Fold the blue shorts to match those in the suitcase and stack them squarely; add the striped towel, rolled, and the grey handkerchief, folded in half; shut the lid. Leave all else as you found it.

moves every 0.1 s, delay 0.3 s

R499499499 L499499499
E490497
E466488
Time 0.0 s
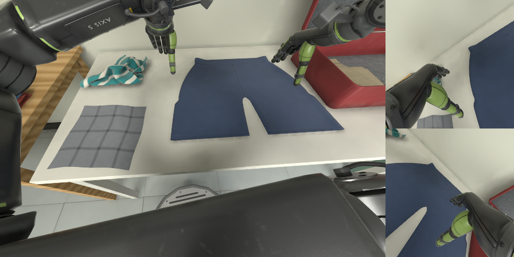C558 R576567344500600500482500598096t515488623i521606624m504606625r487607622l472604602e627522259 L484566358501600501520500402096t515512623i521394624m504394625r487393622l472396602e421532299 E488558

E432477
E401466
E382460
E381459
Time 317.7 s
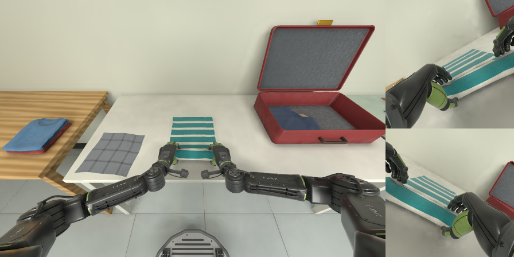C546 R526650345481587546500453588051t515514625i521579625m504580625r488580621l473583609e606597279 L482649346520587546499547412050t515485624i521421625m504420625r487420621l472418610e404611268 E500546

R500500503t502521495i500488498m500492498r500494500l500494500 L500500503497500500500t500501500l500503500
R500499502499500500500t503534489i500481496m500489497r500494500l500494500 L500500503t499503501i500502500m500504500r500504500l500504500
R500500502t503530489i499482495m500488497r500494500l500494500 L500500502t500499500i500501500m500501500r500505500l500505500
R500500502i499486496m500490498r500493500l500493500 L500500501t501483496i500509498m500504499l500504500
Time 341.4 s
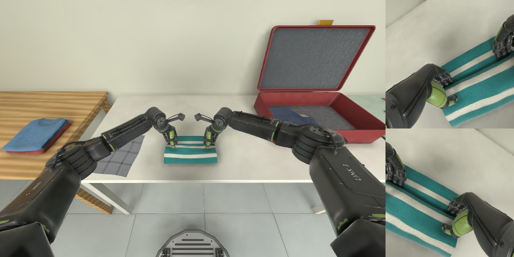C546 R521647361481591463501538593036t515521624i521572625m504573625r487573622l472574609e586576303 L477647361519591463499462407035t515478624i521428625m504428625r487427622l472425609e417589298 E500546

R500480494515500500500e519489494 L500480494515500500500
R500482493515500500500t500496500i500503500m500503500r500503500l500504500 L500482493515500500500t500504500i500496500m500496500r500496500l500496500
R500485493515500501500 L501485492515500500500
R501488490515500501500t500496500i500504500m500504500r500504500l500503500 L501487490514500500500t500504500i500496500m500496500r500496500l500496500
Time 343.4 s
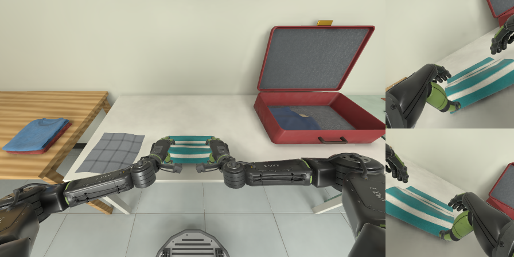C546 R521635341481590540501460592070t515504624i522589625m504589625r487589622l472591608e605585288 L477635341519590539499540408069t515495625i521411625m504411625r487411622l473410609e395600273 E500546

R500500502499500500500t500497500i499503500m500503500r500503500l500503499 L500500503t500503500i500497500m500497500r500497500l500496498
R500502505498500500500t500495500i500506500m501505500r500506500l500504498 L501502506499500499500t500506500i500494500m500494500r501494500l500494498
R500504507498500500500m501505500 L501504507498500499500
R500504507t500495500i500505500m500505500r500505500l500504498 L500504507498500500500t500505500i500495500m500495500r500495500l499494497
R500504506499500499500m500504500l499505498 L500504506498500500500
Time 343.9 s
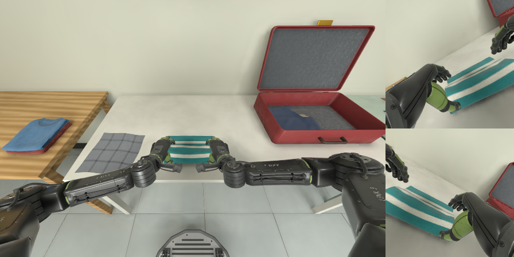C546 R521636341481590538501461592074t515502624i521591625m504591625r487592622l472593608e605585289 L477635342519590539499540408073t515497625i521409625m504409625r487408622l473409608e396600274 E500546

R500504505498500499500t500495500i500504500m500505500r500505500l499506497 L500504505498500500500t500504500i500496500m500495500r500495500l499494497
R500504505498500500500i500503500l499506497 L500504505t500503500
R500504504498500500500t501495500i500504500m500505500r500505499l500506497 L500504505499500500500t500505500i499496500m500495500r500495500l499494497
R500505504i500503500e497497504 L501504505498500500500l499495497
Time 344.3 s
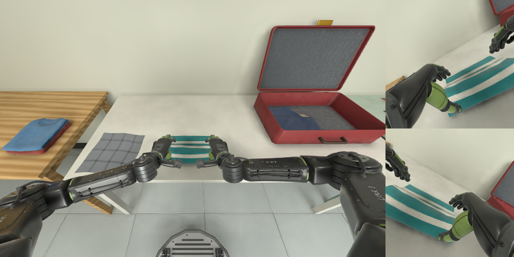C546 R521638344481591536501463593086t515496624i521597625m504597625r487598622l473596607e604585289 L477638345520591536500537407086t515504625i522402625m504403625r487402622l473405607e397600275 E500546

R500505504498500500500t500497499i500503499m500504500r500504500l499505497e497497504 L501505504498500500500t500504499i500497499m501496500r500497500l499494497
R500506504497500500500 L500507504498500500500
R500508505496500500500t500498499i500502499m500502500l500502499 L500508504496500500500m500498500r500498500e502497506
R500510505495500500500 L500510505495500500500i500496499l500498499e503496507
